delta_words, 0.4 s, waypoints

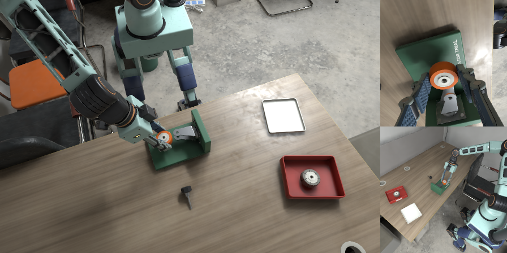R -113 627 298, 33 94 12, -33 0 94, 48. Base. Camera 693, -4 88 47, 100 5 0

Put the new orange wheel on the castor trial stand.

R right 11 up 1 away 4 tipaway 0 close 11 B500500500
